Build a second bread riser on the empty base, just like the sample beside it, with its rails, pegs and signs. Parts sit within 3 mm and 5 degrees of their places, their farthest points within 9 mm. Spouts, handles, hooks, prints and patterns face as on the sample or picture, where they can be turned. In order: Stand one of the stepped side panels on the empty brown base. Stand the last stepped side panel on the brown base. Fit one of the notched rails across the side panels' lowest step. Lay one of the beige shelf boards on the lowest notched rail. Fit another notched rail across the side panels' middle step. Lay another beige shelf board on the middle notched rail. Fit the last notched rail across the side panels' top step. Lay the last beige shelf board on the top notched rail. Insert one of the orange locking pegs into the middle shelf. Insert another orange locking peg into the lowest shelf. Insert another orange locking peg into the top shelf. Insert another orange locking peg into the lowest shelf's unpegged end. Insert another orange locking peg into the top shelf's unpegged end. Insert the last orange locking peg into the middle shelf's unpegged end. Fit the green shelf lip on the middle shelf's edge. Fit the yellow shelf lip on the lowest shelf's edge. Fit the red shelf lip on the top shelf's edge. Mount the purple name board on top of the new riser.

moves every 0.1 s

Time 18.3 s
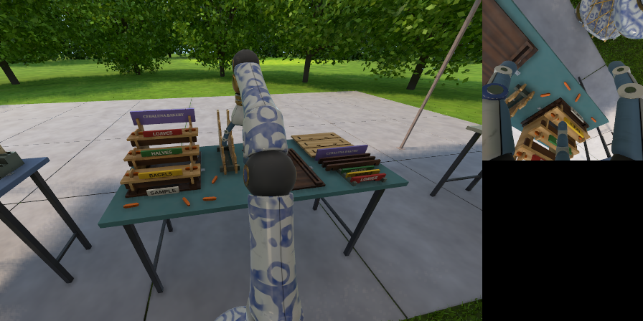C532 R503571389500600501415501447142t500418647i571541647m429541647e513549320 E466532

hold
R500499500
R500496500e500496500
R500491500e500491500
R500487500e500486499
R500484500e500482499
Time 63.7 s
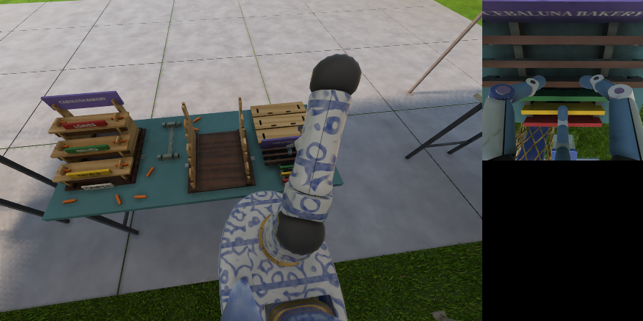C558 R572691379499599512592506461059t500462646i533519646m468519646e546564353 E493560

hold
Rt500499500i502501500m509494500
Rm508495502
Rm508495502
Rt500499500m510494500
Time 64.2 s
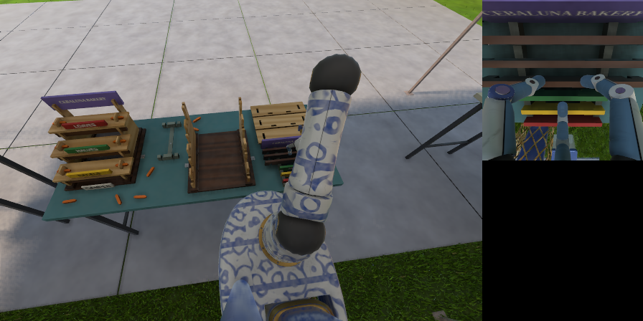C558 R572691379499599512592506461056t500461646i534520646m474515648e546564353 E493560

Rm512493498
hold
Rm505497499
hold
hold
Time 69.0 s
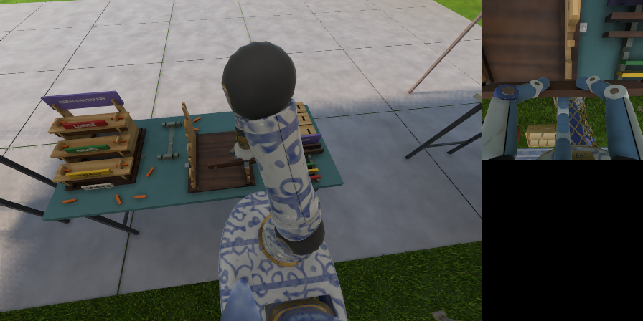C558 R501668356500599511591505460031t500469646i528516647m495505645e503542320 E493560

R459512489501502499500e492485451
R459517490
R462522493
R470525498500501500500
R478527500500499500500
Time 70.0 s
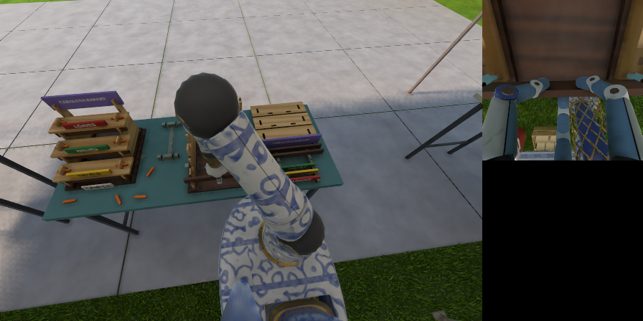C558 R474684347499599510592505460031t500469646i528516647m495505645e485553321 E493560

hold
R498502503
hold
R497504506500501499500
R497506508500502499500
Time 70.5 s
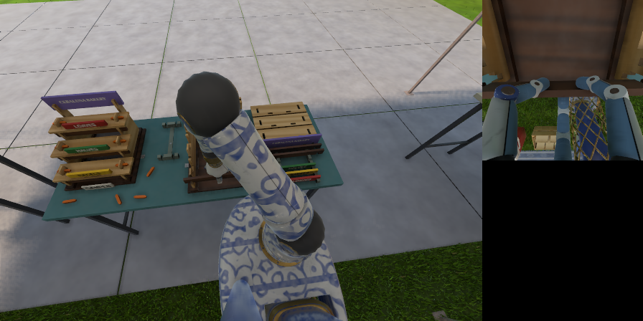C558 R474684347499599510592505461031t500469646i528516647m495505645e485553322 E493560

R497508506
R498509504
R498509502
R498510502500500500500
R498511502
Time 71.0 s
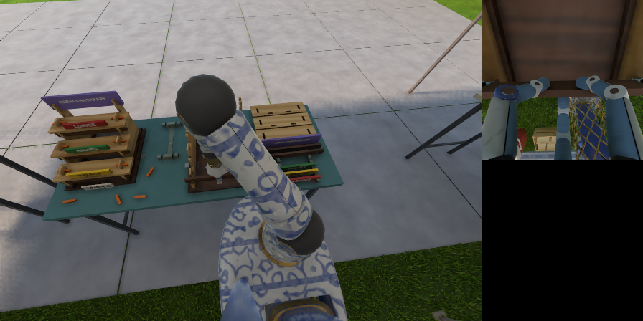C558 R474687349499599510591505459031t500469646i528515647m495505645e484556325 E493560

R498511502
R497511502
R497510502
R497509501
R497509501
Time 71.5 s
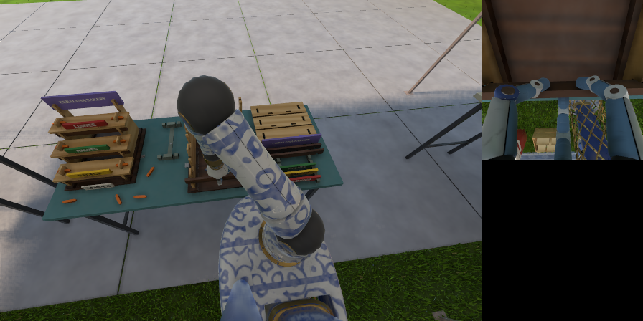C558 R474691349499599510591505459031t500469646i528515646m495505644e483558327 E493560

hold
hold
hold
hold
R498502502t500498500i501502500m507496496
R498501503t500499500i500501500m503499499
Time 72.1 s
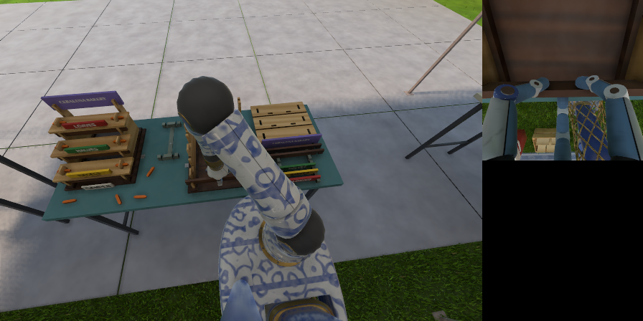C558 R474692348499600510591505459032t500467646i529514646m494504645e482559328 E493560

R498496503i500501500m500501500
R497492503i500501500m499501500
R498490501t500499500i501501500m499501499
R500491499499499499500t500498500i503502500m499500499
R503496496498498499500t500495500i505503500m490505501
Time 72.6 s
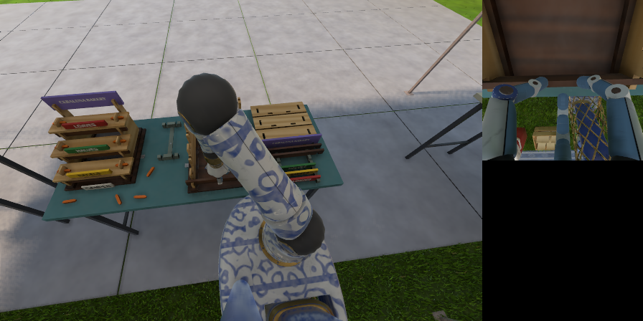C558 R475687348499600509592504460037t500466646i531516646m492505645e484555324 E493560

R505502493498498500500t500497500i502502500m485508501
R503508495t500499500i500501500m482510501
R500512499t500502500i497500500m486508501
R498513501t500503500i497499500
R497513502
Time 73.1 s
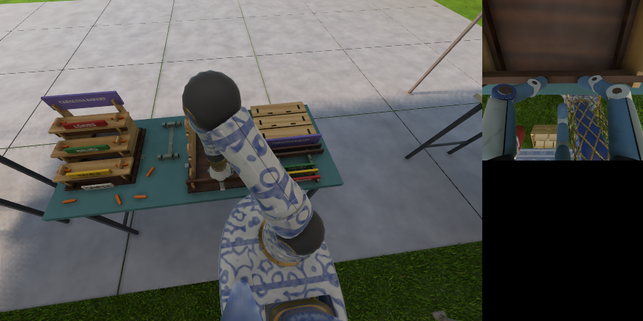C558 R477690345499600508592504461052t500465646i530518646m472516646e486556327 E493560

R497513502
R497512502
R497511501499500500500
Rm501499500
Rt500503500i496497500m505497499
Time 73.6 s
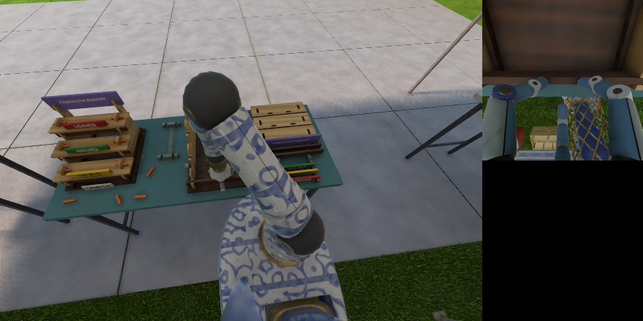C558 R476692346499600509592505462051t500466646i529518645m471517646e485557329 E493560

R497509501t500507499i492494498m510494497
R497505501t500509498i489492497m511493496
R498500501i491494498m507496497
R498498501t500496502i506504503m491505503
hold
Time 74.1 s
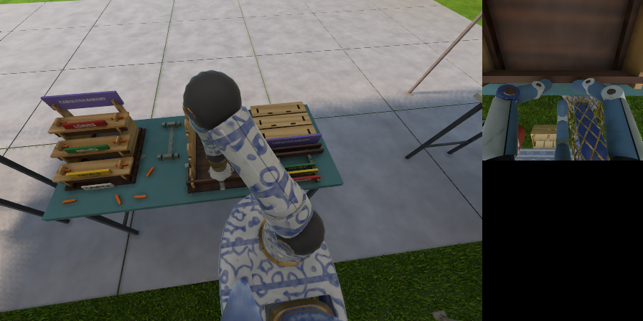C558 R476691345498600508592504461034t500473645i521512644m480511644e485557328 E493560

hold
Rt500498500
hold
Ri501500500
hold
R495503502
hold
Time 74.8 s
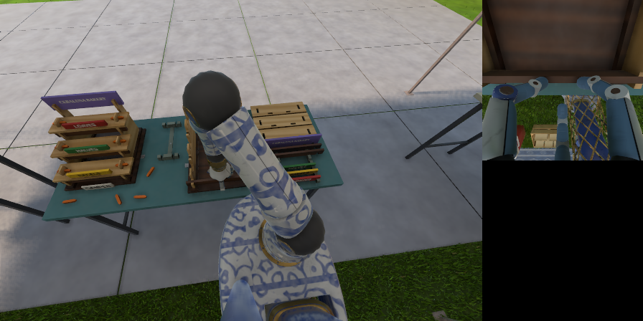C558 R476691346499600507592504461051t500466646i529517647m471517647e485557328 E493560

hold
hold
R498497502t500496500i504502500m496502500
R499489503500498499500t500490500i509505500m491505500
R506480506501492499500t500485500i513507500m487508500
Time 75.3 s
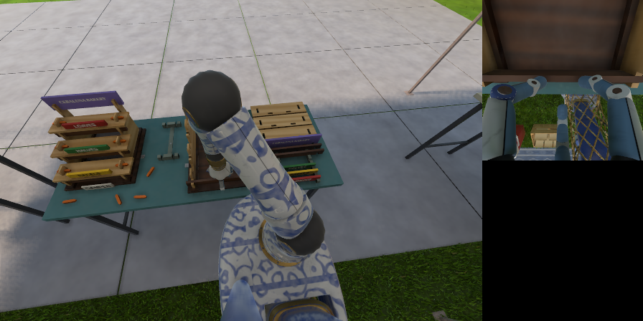C558 R476689346499600508592504462056t500464647i531518647m469518647e486555326 E493560

R514473512501486498500t500483500i515509500m485509500
R526469519501480497500t500483500i516509500m484509500
R534468523501475496500t500483500i516509500m484509500
R537471525500471496500t500483500i516509499m484509499
R540475527500470495500t500486500i512507499m488507499
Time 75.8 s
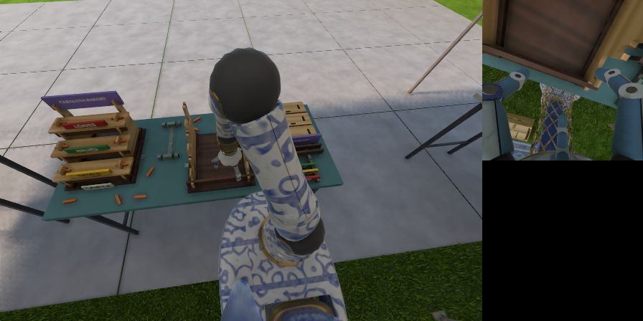C558 R490670353498600509600501504114t500434647i556532647m444532647e501543321 E493560

R539480529501470495500
R536485529501469495500
R532491530500469495500t500500499
R530495531500469495500t500501500
R529498532501468496500
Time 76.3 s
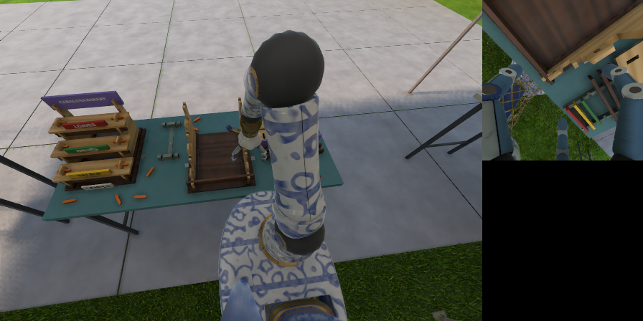C558 R508662367499600509582496558130t500427646i563536646m437536646e513541325 E493560

R528501533501468496500
R526504535501469496500
R523506538501469496500
R521506541502468496500
R519506544503469497500
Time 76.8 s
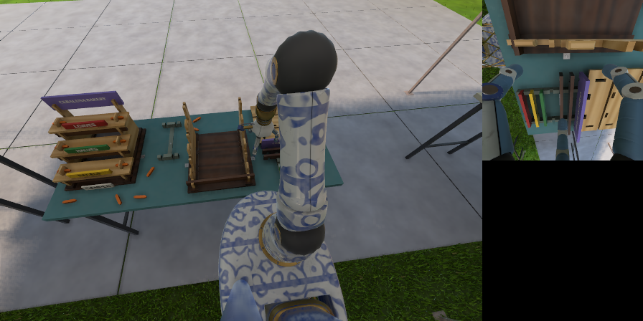C558 R521664381499599510539491592130t500427647i563536646m437536646e522547337 E493560

R516506548503469497500
R514506551504469497500
R513506555504469497500
R513506560505469497500
R512506566506470497500
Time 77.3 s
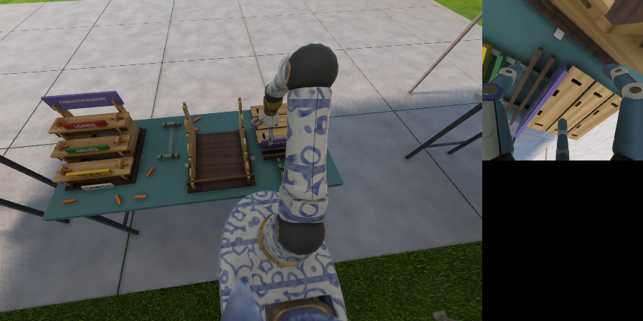C558 R531670402499599511474489596130t500427647i563536646m437536646e532559350 E493560

R511505571507470496500
R512506579508470496500
R514506585509473497500
R515504586510479497500
R515500584511484498500
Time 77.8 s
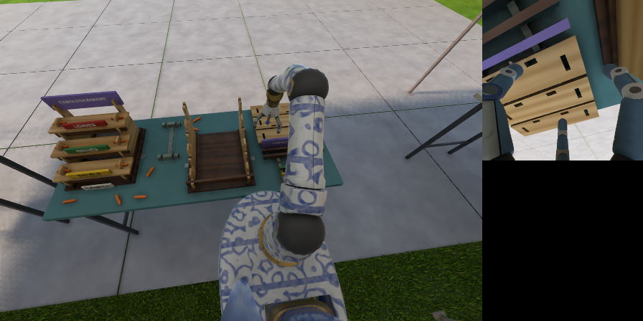C558 R536680426500599511428492569130t500427647i563536646m437536646e539581363 E493560

R513496577512491499500
R513491568512497499500
R511486559
R509483552511502500500
R509482550
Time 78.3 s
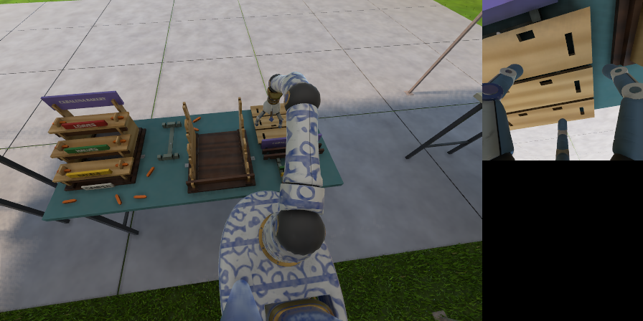C558 R538684435500599513420492559130t500427647i563536646m437536646e540592367 E493560

hold
hold
B506495500
B515486500
B525477500
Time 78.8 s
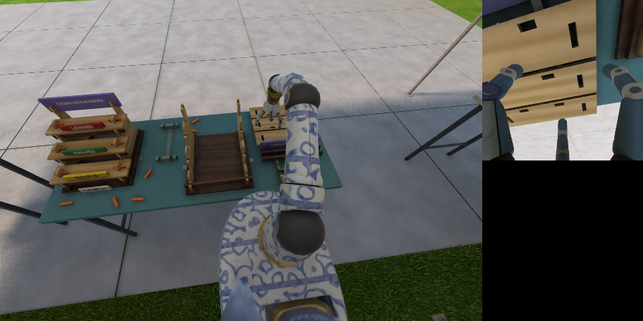C558 R538683436500599514420492559130t500427647i563536646m437536646e539592366 E493560

B533470500
B538465500
B538465500
B535468500
B532473500
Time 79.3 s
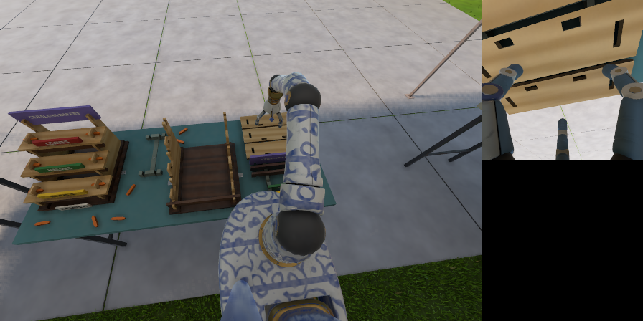C559 R539688432499599514420491560130t500427647i563536646m437536646e540593353 E493560

R507473522 B529480498
R501473481503499500500 B516489500
R494499450495498500500
R493515458492498500500
R493516481
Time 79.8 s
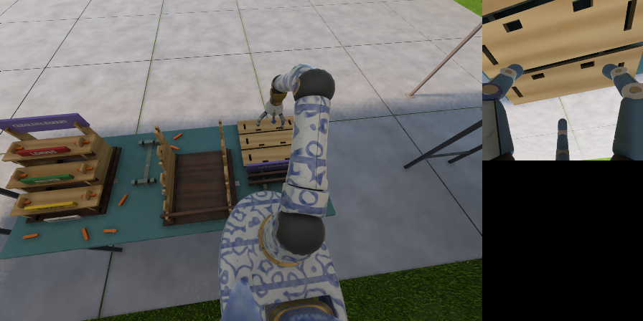C560 R540685420500599514420491559130t500427647i563536646m437536646e545579345 E493560

R499506494
hold
hold
hold
hold
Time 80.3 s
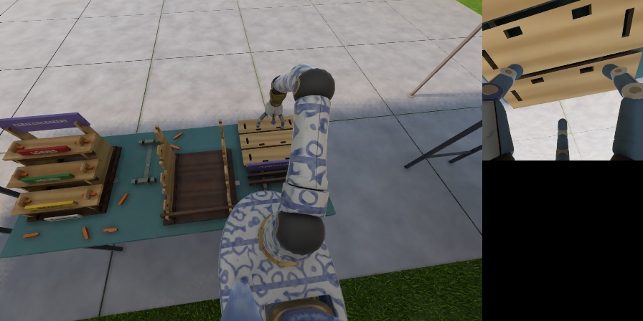C560 R540685419499599513420492559130t500427647i563536646m437536646e544579345 E493560

hold
R500505505500498500500
R500509511500494499500
R500516519500488499500
R499521525500484498500
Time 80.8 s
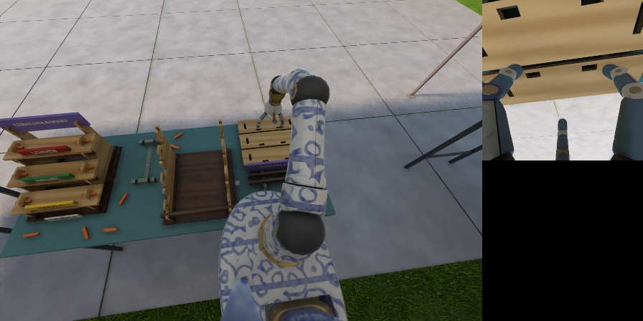C560 R540690426499599512413493548130t500427647i563536646m437536646e545586348 E493560

R499519523501487498500
R499512515501492499500
R500506507
hold
hold
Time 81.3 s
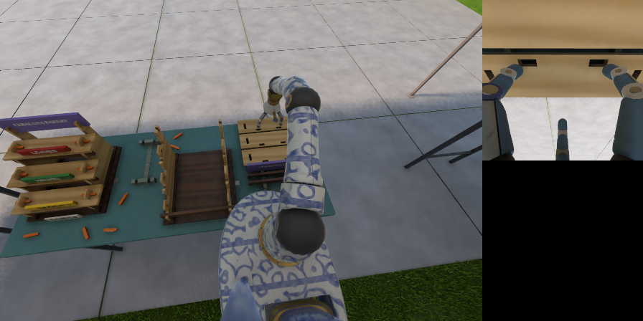C560 R539694431499599512408494539130t500427647i563536646m437536646e544597351 E493560

hold
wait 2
R501500500
R502499499
hold
hold
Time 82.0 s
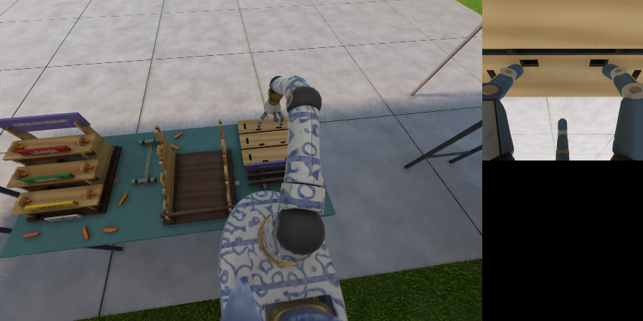C560 R540693431499599513408494539130t500427647i563536646m437536646e544596351 E493560

R500503500
R499508501
R497513503500499500500
R498514502
R499513501
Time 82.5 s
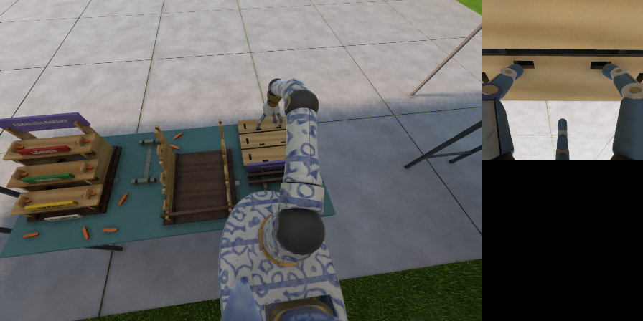C560 R539698431499599513408494538130t500427647i563536646m437536646e544600352 E493560

R500511500
R500508501
R500505503
R500503505
R499502508
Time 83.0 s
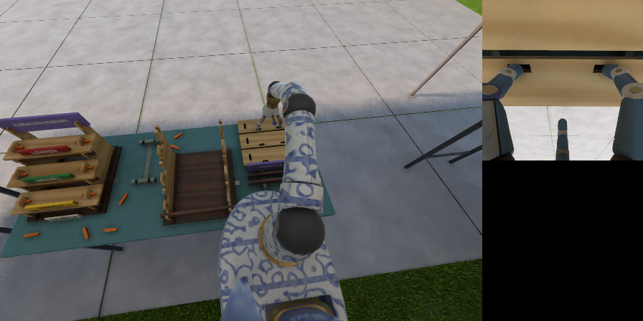C560 R539701432499599513408495538130t500427647i564536646m437536646e543604353 E493560

R499502510
R499502509
R499501507i499501501
R499501504
Ri498501501
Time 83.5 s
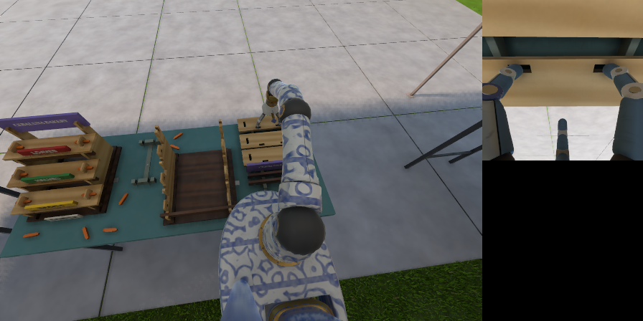C560 R539701436499599513408495538131t500427647i564537647m437536646e542609353 E493560

hold
Ri498500500
hold
hold
R500502501
hold
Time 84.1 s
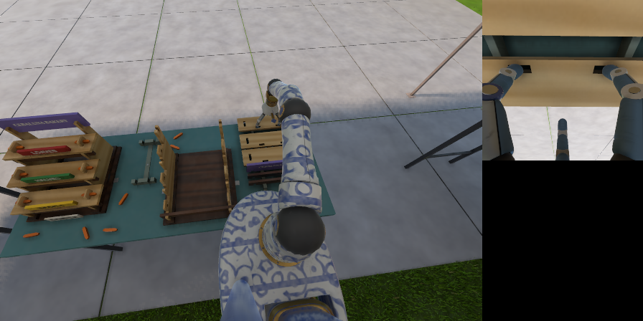C560 R538701436499599513408494538130t500427647i563537647m437536646e542609353 E493560

R500503501i500499500
hold
hold
R500499504499500500500t500498499i503500500m498501500
R500496506497500500500t500491499i508503500m493504500
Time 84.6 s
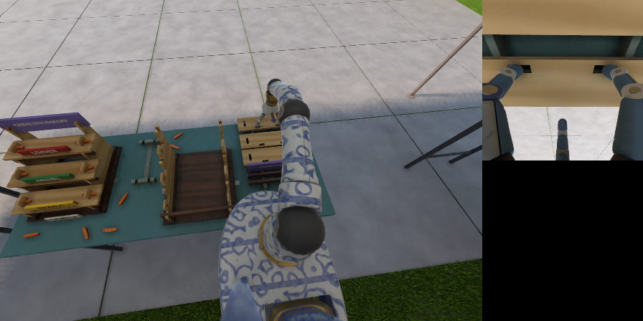C560 R538701437499599512408495538131t500426647i564537647m436537646e541611354 E493560

R500496500496500500500t500491499i508504500
R501499491495500499500t500495500i504503500
R502502487494500499500
R502505487494500499500t500501501i499500500
R501508492496500500500
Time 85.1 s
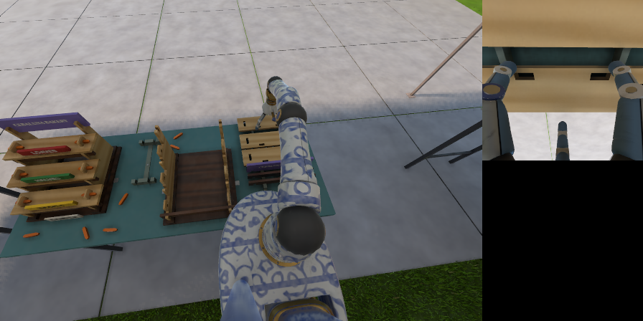C560 R539700432500600502408499538142t500418646i571541647m430540646e540614354 E493560

R501509497
R500511500
R500510500
R500506501
R500503501
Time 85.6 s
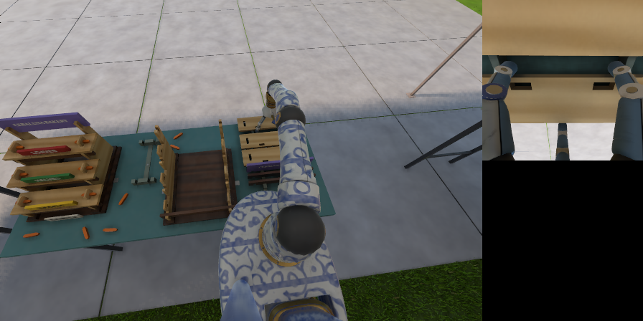C560 R539704431500600501408500538142t500419647i570540646m430540646e540617354 E493560

hold
hold
Rt500505500i497498500m504498500
Rm506497501
Rt500505500i496498500m506497501
Rt500504500i495497500m507496501
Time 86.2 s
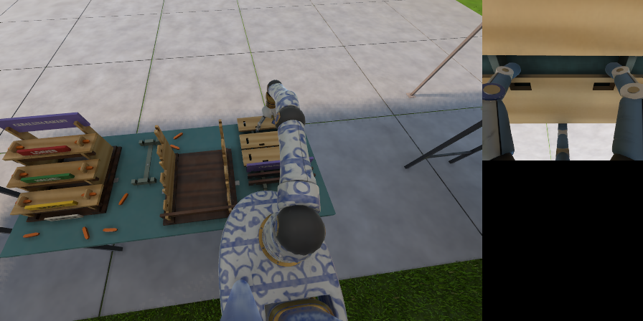C560 R539704431500600501408500538134t500425647i566538647m436537647e540618354 E493560

Rm506496500
Ri498499500m506496500
Rt500503500m507496500
Rt500504499i498500500m510494501
Ri497501500m512492501
Rt500506500i495501500m514491502
Rt500507502i494501501
Rt500508503i492502502
hold
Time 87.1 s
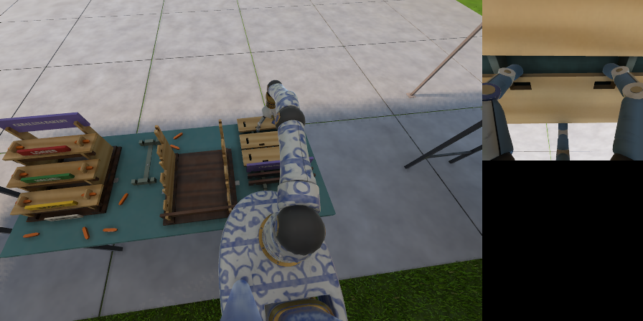C560 R539705431500600501408500538128t500427646i564536646m439536646e540618354 E493560

hold
R500500501
hold
R500500501
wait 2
R500496501
R500490500
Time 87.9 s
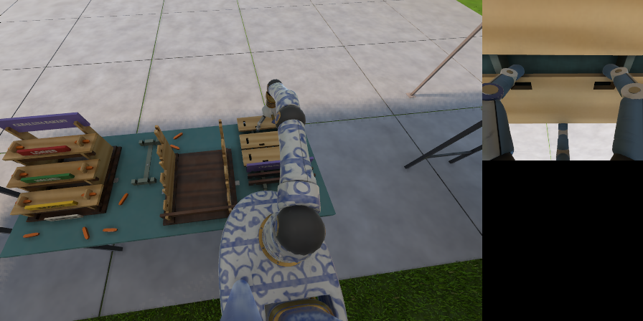C560 R539704431500600501408500538128t500429647i563537647m439536646e540617354 E493560

R500480497
R499471493
R497463484
R496458476
R496457469
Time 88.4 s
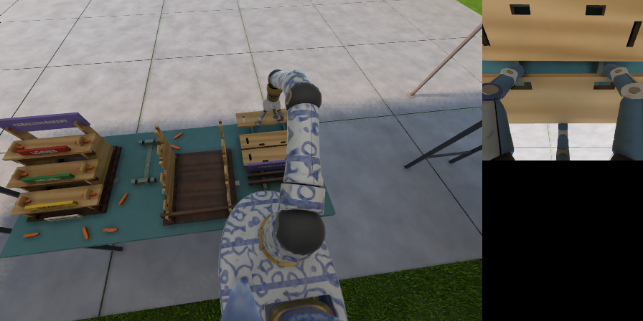C560 R538687424500600502408500538128t500429647i563537647m439536646e543593350 E493560

R495457466
R494458465
R494458465
R494459464
R494459464
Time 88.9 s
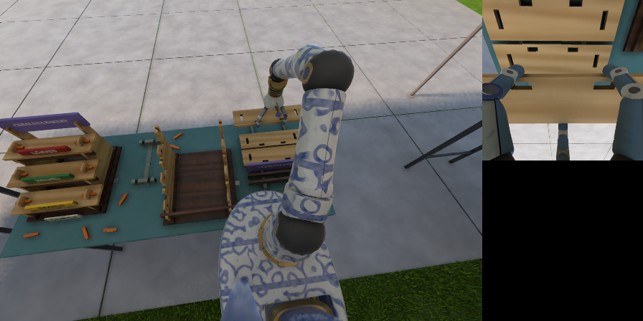C560 R535662404500600502408499539128t500429647i563537647m439536646e543563335 E493560

R493460464
R491461464
R489462463
R486465463
R479470461
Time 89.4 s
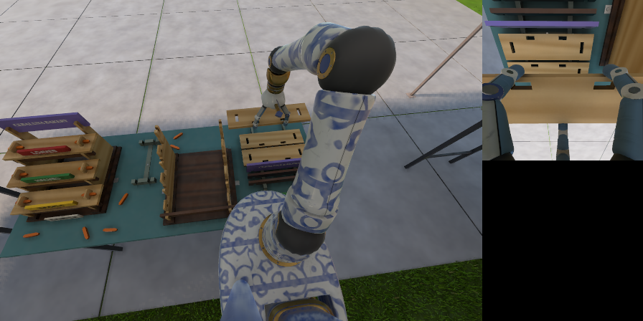C560 R530643386500600502408499539128t500429647i563537647m439536646e540544314 E493560

R472477460
R467486460498500500500
R464494460
R462501462
R461506462
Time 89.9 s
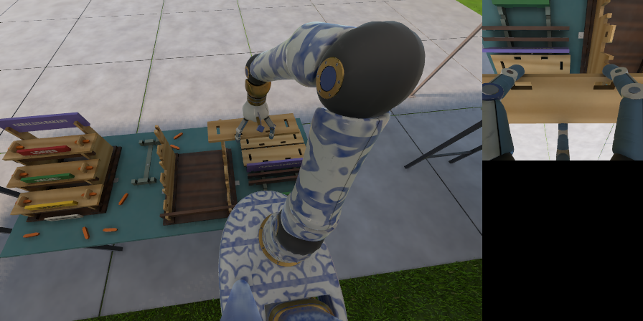C560 R512637364500600501408500539128t500429647i563537647m439536646e533536297 E493560

R461510463
R461513464
R461514465
R461515465
R462516466
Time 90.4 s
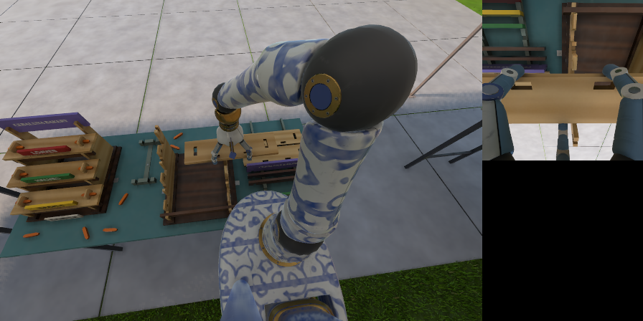C560 R488644342500600501408500539128t500429647i563537647m439536646e528534291 E493560

R461518466
R461519467
R463520467
R463522467
R464523468
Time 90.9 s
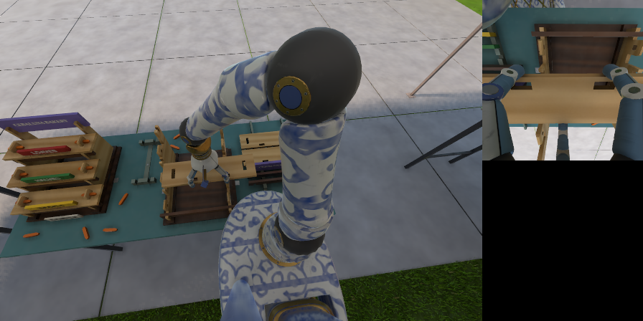C560 R470654326500600500408500539128t500429647i563537647m439536646e519537296 E493560

R465526467
R469529467
R475533469
R481536473
R490534480
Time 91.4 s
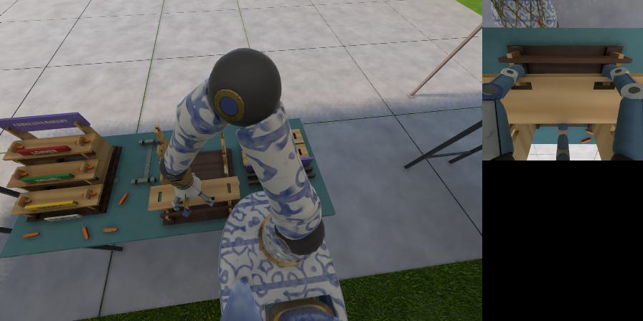C560 R454671309500600500408500539128t500429647i563537647m439537646e501544302 E493560

R496530487
R499522494
R500513498
R501506500
hold
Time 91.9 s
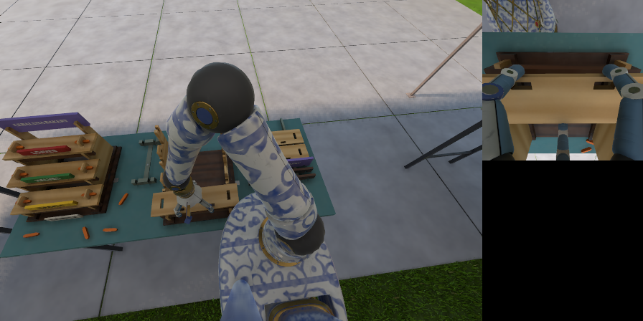C560 R453681305499600500408499539128t500429647i563537647m439537646e492550303 E493560

R500501500
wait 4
R500502499
hold
hold
hold
R500503501500501500500
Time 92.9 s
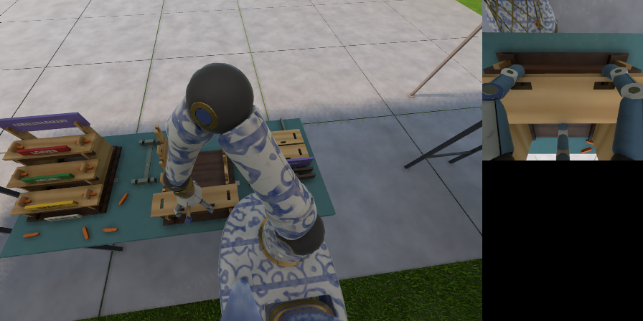C560 R453681305499600500408499539128t500429647i563537647m439537646e492550303 E493560

R499505503
R499507503
R500507501
R500507500
R500509500
